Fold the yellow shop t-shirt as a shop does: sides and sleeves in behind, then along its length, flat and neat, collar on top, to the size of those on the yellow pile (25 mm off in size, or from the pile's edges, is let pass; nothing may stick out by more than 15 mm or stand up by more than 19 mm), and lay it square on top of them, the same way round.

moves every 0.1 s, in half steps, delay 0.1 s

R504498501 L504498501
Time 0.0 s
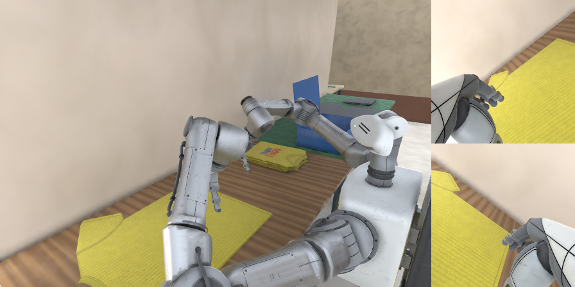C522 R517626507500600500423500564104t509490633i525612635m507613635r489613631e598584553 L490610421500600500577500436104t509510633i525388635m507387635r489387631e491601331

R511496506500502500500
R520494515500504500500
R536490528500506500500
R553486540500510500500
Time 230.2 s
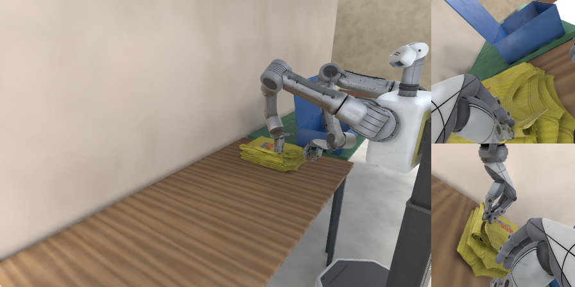C522 R625661598479593531447463576022t515532634i525569635m507570635r488570632e643553607 L590659620504599511466512407000t517458635i525445636m506447635r489448631e564543543

L506522489t505461480
L506522489t505461480
L506524489t505461480
L505520491t505461480
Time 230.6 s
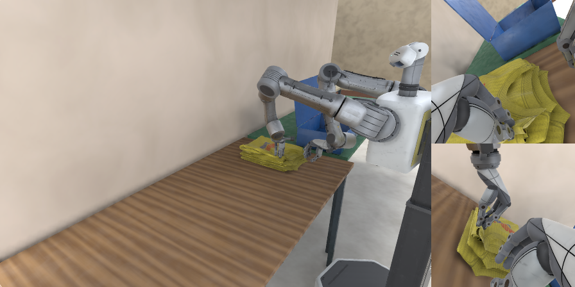C522 R626661598479593531447463576022t515532634i525569635m507570635r488570632e643553607 L591665617504599511466512407000t517458635i525445636m506447635r489448631e560549541

L503516492t505461480
L505510495t505461480
L505504497t505461480
Lt505461480
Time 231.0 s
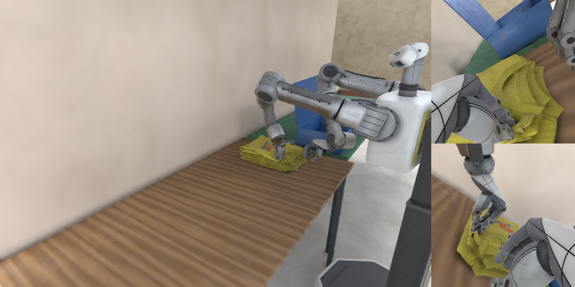C522 R625661598479593531447463576022t515532634i525569635m507570635r488570632e643553607 L591668615504599511466512407000t517458635i525445636m506447635r489448631e557553539

Lt505461480
Lt505461480
Lt505461480
Lt505461480
Lt505461480
Lt505461480
Lt505462481
L503498496t503471486i496516493m500505496r500496501
L501498492t500492495i499499498m500492499r500492500
L500498490t498510499i500486501m500485501r500479502
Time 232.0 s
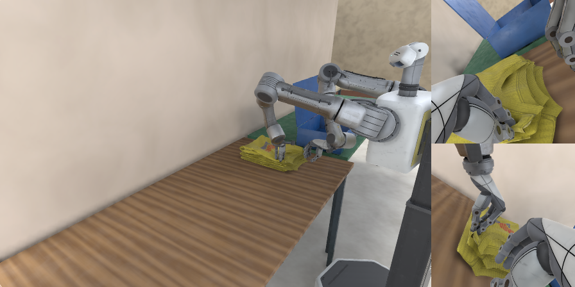C522 R626661598479593531447463576022t515532634i525569635m507570635r488570632e643553607 L591669615504599511466512407000t517458635i526445636m507446635r489447631e557554539

L499498492t498514500i499483500m499486500r500483501
L499498492t497516500i498485499m500488500r500489500
L501498492t499507500i499494499m500494500
L499498492t500501500m500498500
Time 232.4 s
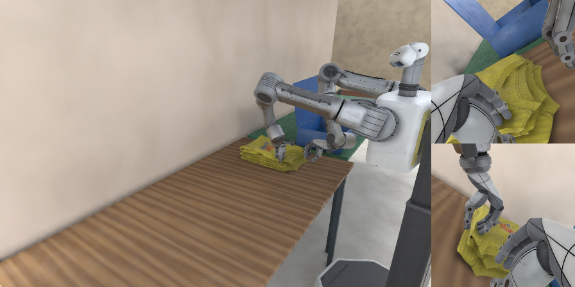C522 R626661598479593531447463576022t515532634i525569635m507570635r488570632e643553607 L590668613504599511466512407026t515471634i525428635m506429635r489428632e556554537

L499498492i500501500
L499490492i500501500
L497478491
L496464489
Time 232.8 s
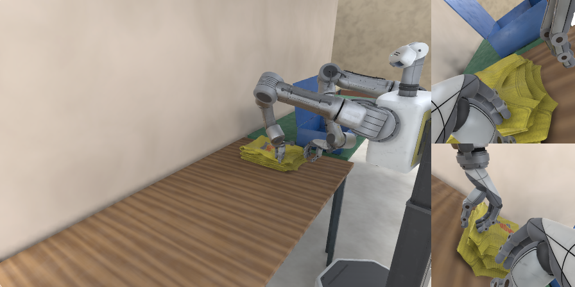C522 R625661598479593531447463576022t515532634i525569635m507570635r488570632e643553607 L589668611504599512466512407026t515471634i525428635m506428635r488428632e556553535

L494454487500498500500
L490454484498490500500
L489456482496484499500
L486458484496480501500
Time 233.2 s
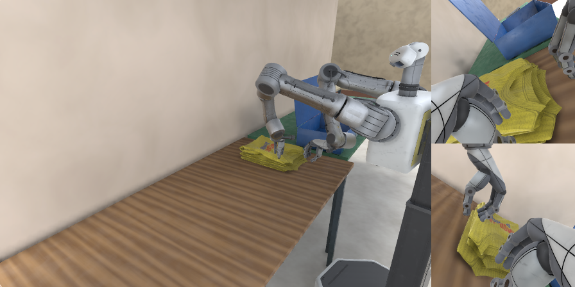C522 R626661598479593531447463576022t515532634i525569635m507570635r488570632e643553607 L587658608504599511470512405026t515470634i525428635m506428635r488428632e557544532

L488458486496480501500
L486458486496480499500
L486458488496478499500
L486460488496478501500
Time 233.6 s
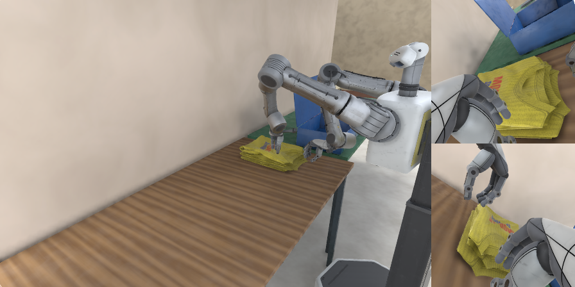C522 R626661598479593531447463576022t515532634i525569635m507570635r488570632e643553607 L583649605503600509485509402026t515470634i525428635m506428635r488428632e559536526

L484462487496480501500
L483464489496480501500
L483466491496480499500
L481468491496480499500
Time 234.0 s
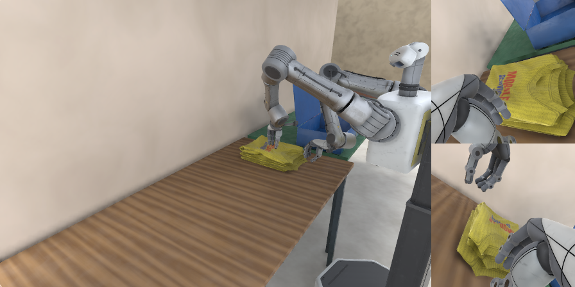C522 R626661598479593531447463576022t515532634i525569635m507570635r488570632e643553607 L579642603501600506501506400026t515470634i525428635m506428635r488428632e562528522

L481470491496480501500e534462505
L481472491496480501500
L481474493496478499500
L479476495496478499500e521476507
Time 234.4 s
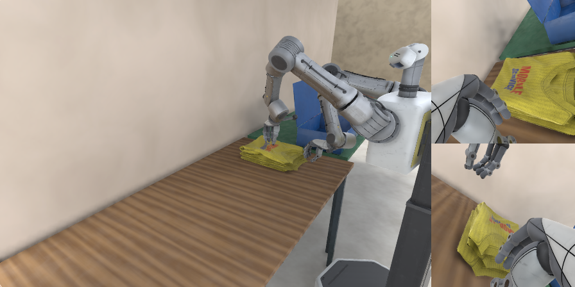C522 R626661598479593531447463576022t515532634i525569635m507570635r488570632e644553607 L574635601501600504516504401026t515470634i525428635m506428635r488428632e568520521

L477482492496480501500e510488500
L477484494496480501500e499498492
L481488495496482501500e490506486
L486490496498486502500e486510488
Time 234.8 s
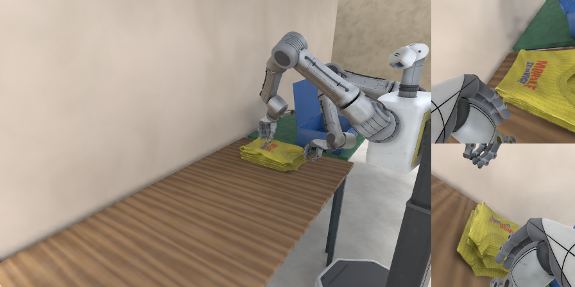C522 R625661598479593531447463576022t515532634i525569635m507570635r488570632e644553607 L568632600500600501531501405026t515470634i525428635m506428635r488428632e570516519

L490494497498490500500e487512492
Le492510497
hold
hold
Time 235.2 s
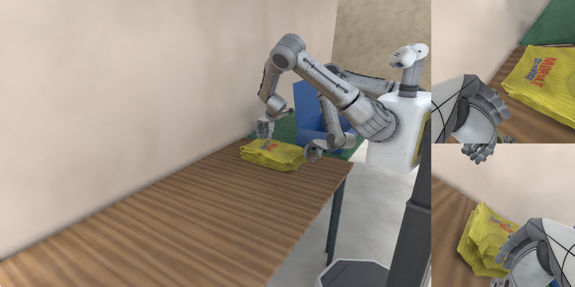C522 R625661598479593531447463576022t515532634i525569635m507570635r488570632e643553607 L566631599501600500537500407026t515470634i525428635m506428635r488428632e568518516

hold
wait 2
L499500508e493510507
L493502517e487520508
L486504528e480530511
